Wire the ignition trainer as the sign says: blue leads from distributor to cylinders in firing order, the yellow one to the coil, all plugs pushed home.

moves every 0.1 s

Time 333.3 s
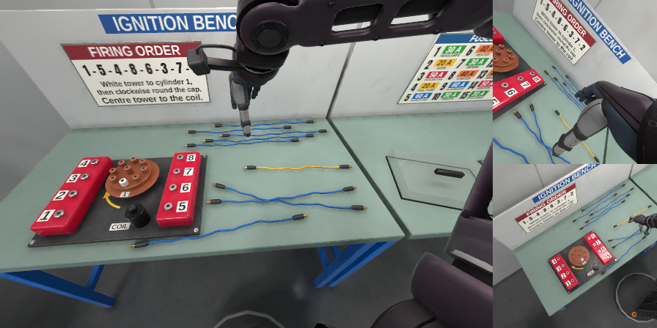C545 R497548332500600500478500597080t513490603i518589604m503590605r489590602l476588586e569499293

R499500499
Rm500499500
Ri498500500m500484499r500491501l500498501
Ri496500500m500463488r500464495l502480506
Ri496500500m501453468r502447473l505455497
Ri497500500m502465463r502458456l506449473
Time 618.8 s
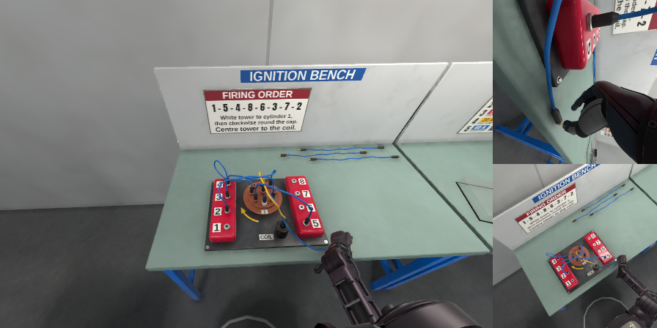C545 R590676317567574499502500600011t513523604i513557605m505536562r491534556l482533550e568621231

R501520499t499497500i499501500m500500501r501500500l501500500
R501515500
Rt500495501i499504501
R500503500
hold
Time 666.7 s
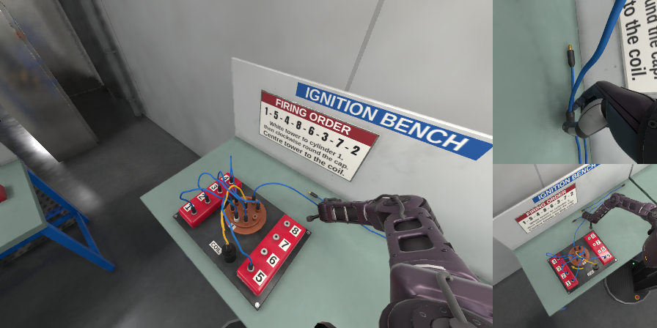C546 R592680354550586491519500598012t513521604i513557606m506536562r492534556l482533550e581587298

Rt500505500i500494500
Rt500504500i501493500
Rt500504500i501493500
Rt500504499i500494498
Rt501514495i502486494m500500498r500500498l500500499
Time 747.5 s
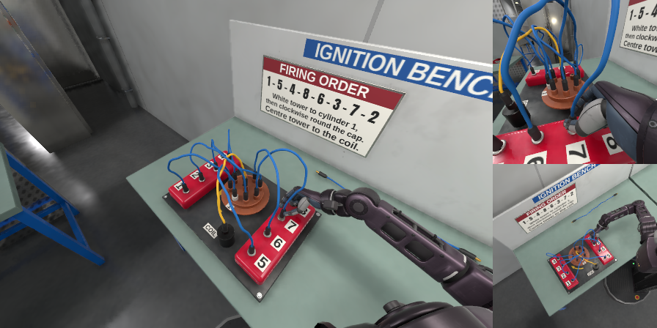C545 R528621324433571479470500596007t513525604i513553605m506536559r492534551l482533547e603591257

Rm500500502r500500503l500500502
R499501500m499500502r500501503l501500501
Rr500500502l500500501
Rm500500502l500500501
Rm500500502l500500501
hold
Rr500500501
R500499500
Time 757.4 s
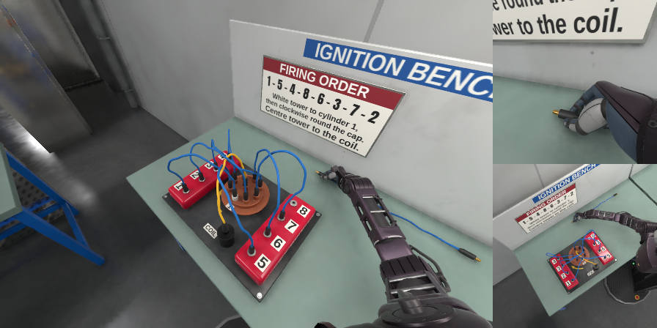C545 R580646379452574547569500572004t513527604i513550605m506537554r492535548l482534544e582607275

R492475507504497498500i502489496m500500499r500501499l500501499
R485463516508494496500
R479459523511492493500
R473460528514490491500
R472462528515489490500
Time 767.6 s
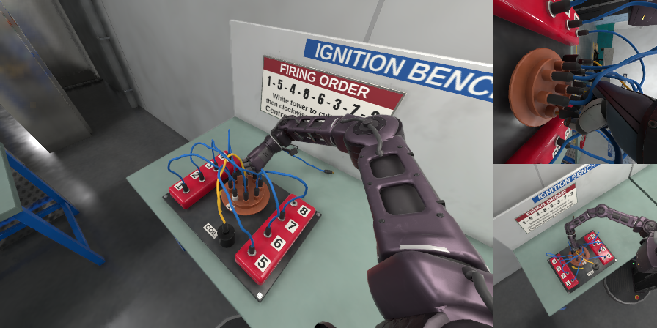C545 R499618361437573528462503407003t513528605i513549605m506537553r492536547l482535543e559554319

R500509501
R500510501t504533483
hold
R499506502
hold
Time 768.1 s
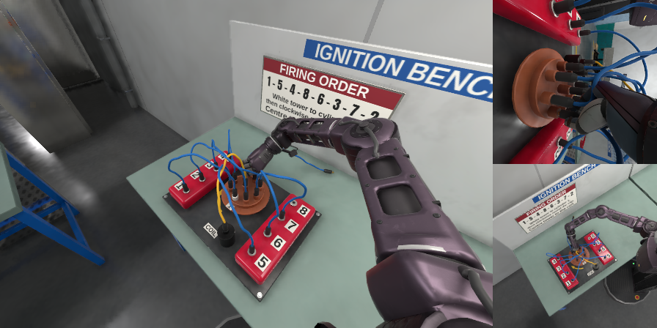C545 R499619362437572528462503407003t513528604i513550605m506537553r492536547l482535543e558556319

hold
hold
hold
R499503500
R500501499t503525489i505476488m500500502r500499501l500500501
R500501499t501510497i502491497m500500504r500498505l500499503
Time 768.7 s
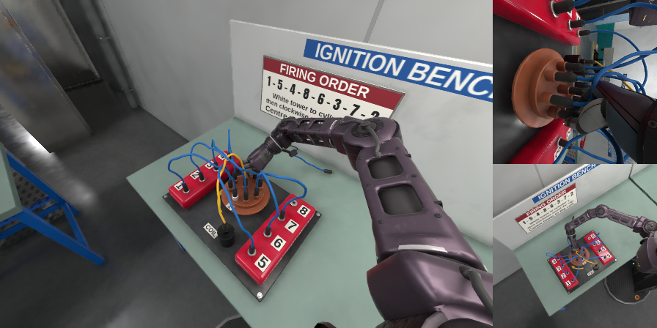C545 R499619362437572528462503407003t513528604i513550605m506537553r492536547l482535543e558555319

R500500499t500499500i500502500m500500506r500499505l501497505
R499493499500502502500t500497500i500504500r500499507l501498506
R499487499499504504500i499503500l501499505
R499487499499503504500t500498500m500500502r500499503l500500504
Rl500500501
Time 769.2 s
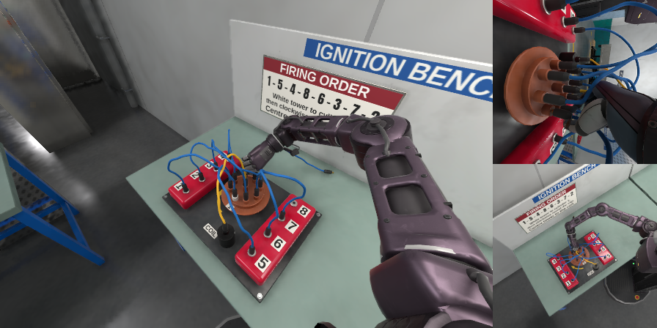C546 R499615361436571529459500409008t513524605i513554605m506537560r492534555l482532551e561554318

Rt500501500m500500502
Rt500501500i500499500
hold
Rm500500501
hold
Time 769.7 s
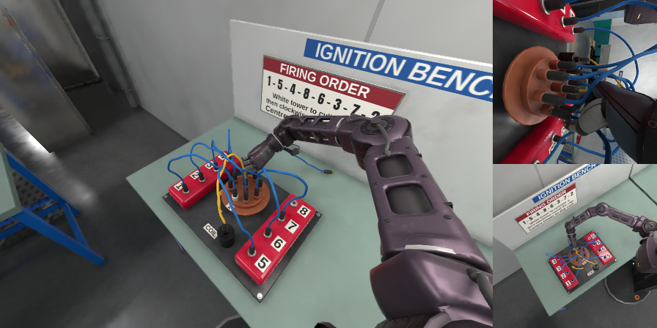C546 R499615361435570529459500409007t513525605i513553606m506537562r492534555l482532550e561554318

R500500498
hold
hold
R500499498
hold
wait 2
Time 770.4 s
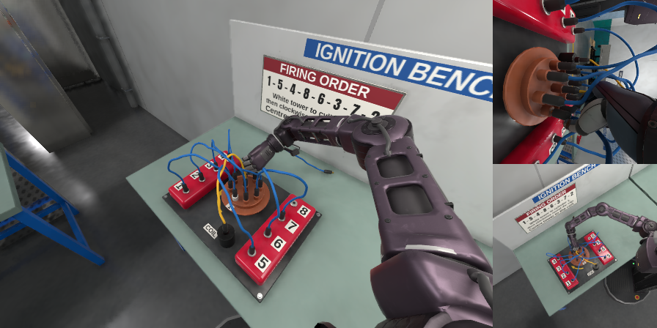C546 R499615361435570529459500409007t513525605i513553606m506537562r492534555l482532550e562554318

R499498500
R499497501t500506500i501494500
R499498500
R499500499t500505500i501494500
R500502499t500500499i500495500
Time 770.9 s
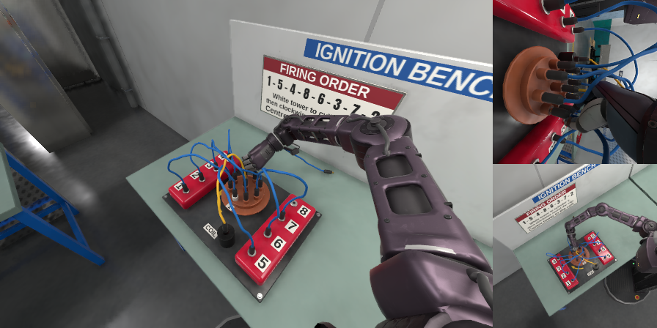C546 R499615362435570529459500409002t512528605i513549606m506537562r492534555l482532550e561554318

R500503499t501507498i501493498
R498503499501500497500t501513496i502488495m500499498r500500498l500500498
R497503499502500495500t502519494i503483493m500500497l501500498
R498502499502500495500r500500497l501500498
Rm500500497l501500498
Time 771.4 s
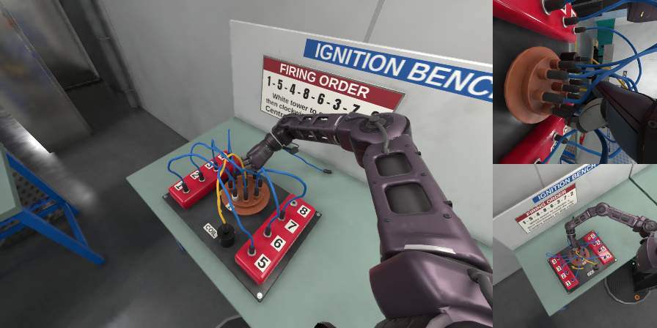C545 R499615362438572531459504409000t512530605i513548606m506537559r492534553l483532549e560552318

R499503499r500500498l501500498
Ri503483493m500500497r500500498l500500498
hold
Rm500500497r500500498l500500498
hold
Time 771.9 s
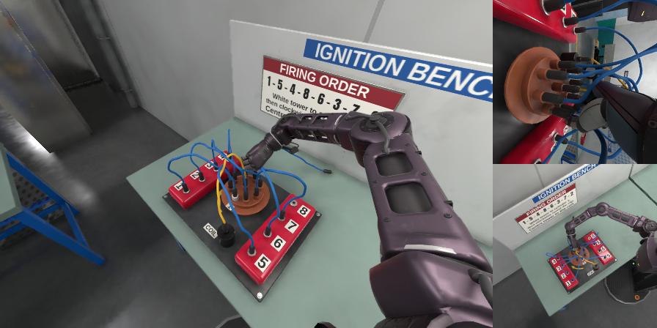C545 R499615362439573531459504409000t512530605i513548606m506537556r492533550l482532546e560552318

R499504499501500500500t504525489i505475488m500500498r500501498l500501498
R499507499502500500500t505533483i507468481
R500511500503500499500t505533482i507467480m500501499
R501516501t505533482r499501499l500501499
R501519502
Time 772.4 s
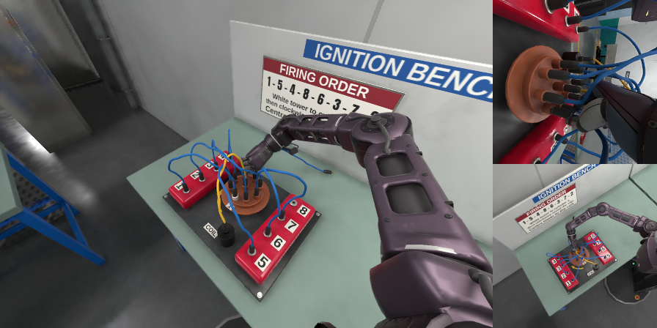C545 R498616363438571533459507409000t511531604i513548606m506538553r492534548l482534544e561553319

R501519503
R501513503
R501509500m500500499r500501499l500501499
R500506499t507529485i507469482m499500500r500501500l500501500
R500502498t504515494i503483492m500498503r500500503l500500501
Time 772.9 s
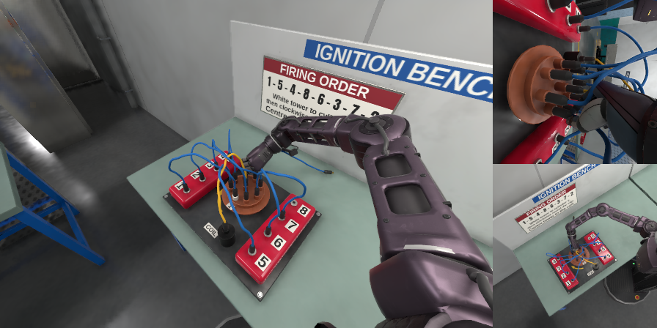C545 R498617362438572533459506409000t510531604i513548606m506538553r491536547l482535543e561553319

R500500498500500499500t503498499i500501498m500499507r500498507l501499504
Rt502492500i499508499m500499507r500499505l501498506
Rt502492500i499509500m500500505r500500502
Rt502492500i499508500r500500502l500499503
Rt500497500i499503500m500500502
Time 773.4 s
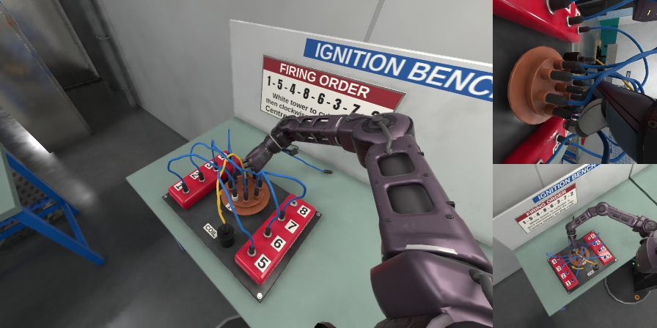C546 R498617361439572533459507409011t513522604i513556605m506536561r491534553l482533549e561553318

R499500498l500500501
Rt499501500i500499500r500500501
hold
hold
hold
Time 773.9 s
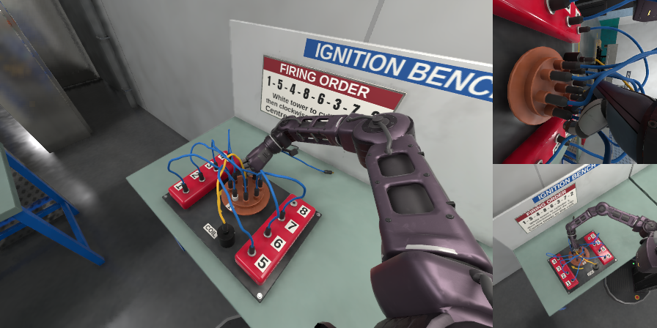C546 R498617361439572533459507409011t512522604i513557605m506536562r492534555l482533550e561553318

R512491494500505502500t500497500i500503500
R525484489500511503500
R533481486500516505500
R533485487499518506500
R530489489498520506500
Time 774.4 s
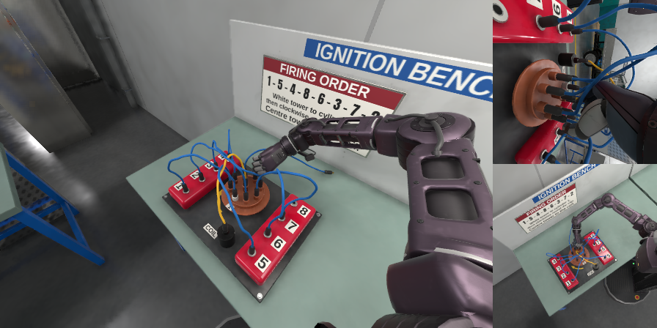C546 R509611358442569543443503418016t512519604i513559605m506536562r492534555l482533550e578548310

R528492491498520506500
R527494493499520506500i500500501e536506471
R527495494499520505500
R526496495498520505500i500498500
R526497496497520505500
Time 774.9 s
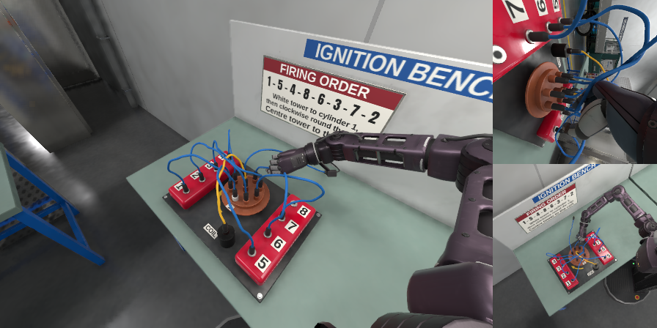C546 R523609355454566559418495443018t512519604i512564606m506536562r492534555l482533550e595549296

R526500498497520506500i500494499
R527502501497520505500
R527503503497520505500i501492498
R527504504496520505500i501490498
R528506506496520505500i500488498
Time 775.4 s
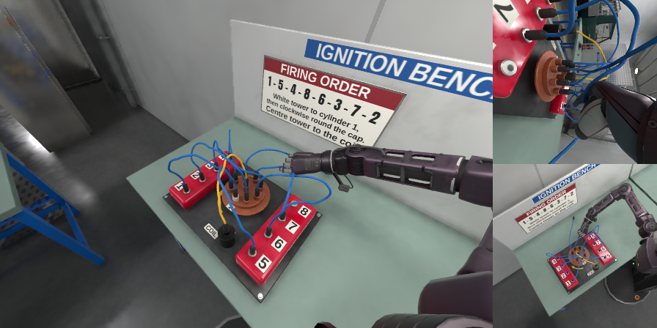C546 R536611357471567568405485474019t512519604i514566605m506537563r492534555l482533550e603552286

R528507509496519505500i499486498
R529508511496520504500i499484498
R531507513495520504500i499482498
R533506514496521504500i499479498
R535505515496521504500i500476498
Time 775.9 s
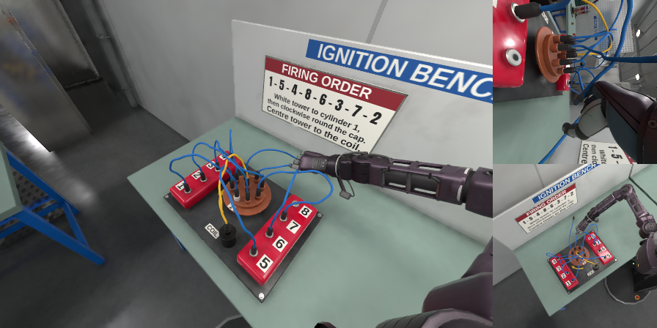C546 R546615362490572569402479507021t512519604i514570605m506537563r492534555l482533550e606555283

R538503516496522503500i500474497
R528501515496520503500i500498500
R519500515496520501500i499510502
R516499514497520500500i499512502
R518498513497520500500
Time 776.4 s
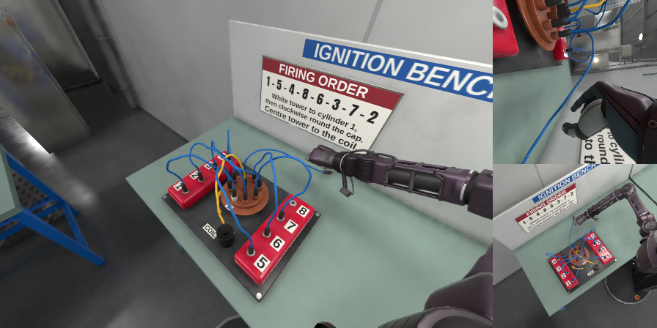C546 R560616370511576564412478542014t512519604i513556605m506537563r492534555l482533550e605555283

R520498512497521500500
R520498512496521500500
R519499512496521499500
R517500512495520499500
R516501511495520499500
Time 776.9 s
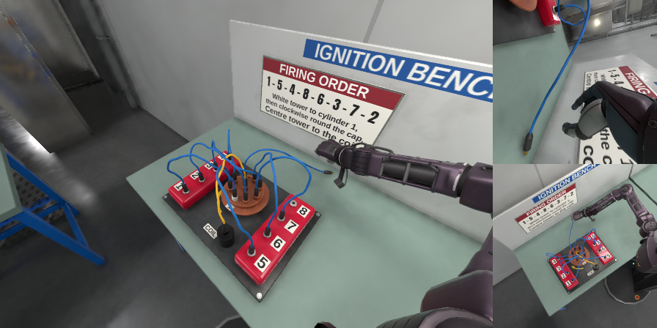C545 R570616376532580550432482571016t512519604i513559605m506537563r492534555l482533550e603555286

R515503511495520499500
R513505510495520499500
R512507509494520499500
R510510508493520499500
R509516507492519499500
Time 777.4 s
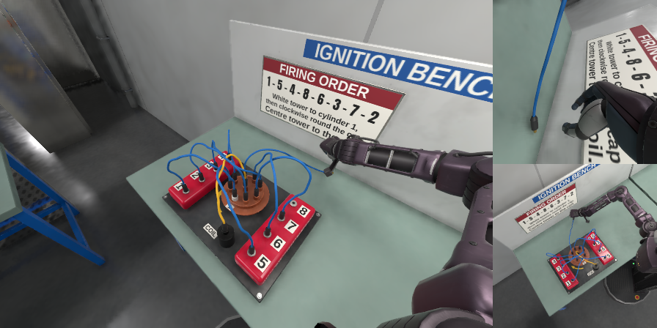C545 R578620380546584528460491591016t512519604i513559605m506537563r492534555l482533550e597555294

R508521507493518499500
R506524505494514499500
R503523503496510500500
R501514500
R500505499
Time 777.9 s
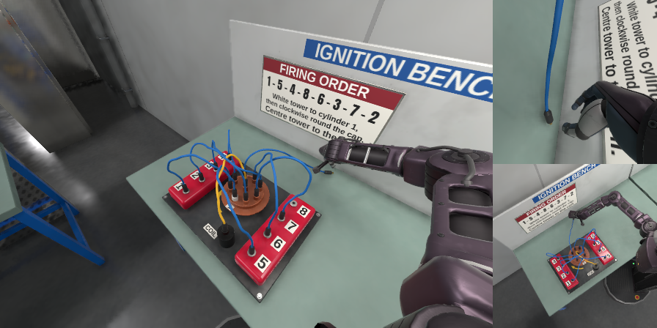C546 R581630382551586510480500598016t512519604i513559605m506537563r492534555l482533550e589559301

hold
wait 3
R499499500
hold
hold
hold
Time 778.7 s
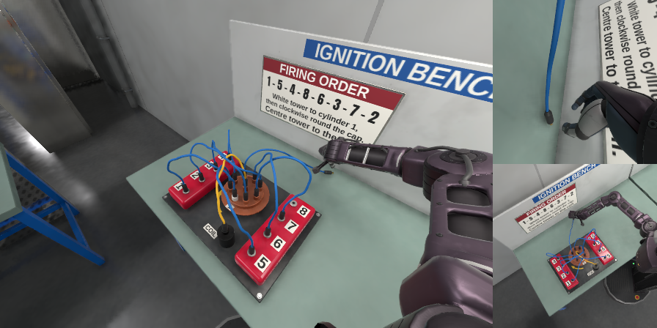C546 R581630382551586510480500598016t512519604i513559605m506537563r492534555l482533550e589559302

R501512499500501499500
R502524500t501507499i501494499m500500499l500500499
R502529500t501500500i499500500m499500500l501500500
R501526500t501509498i501491498m500500499r500500499l500500499
R502520499t500499500i500501500m500500501r500500501l500500501
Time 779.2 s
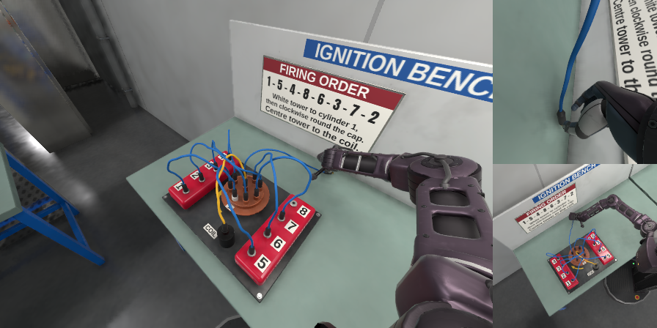C546 R582640382551585510481500598011t513523604i513556605m505536562r492534555l482533550e585565303

R501514499t500507499i501493499m500500499r500500499l500500499
R500507499t499496501i499505501m500500501r500500501l500500501
R499502499i499504501
Rt500495501i499505501
hold
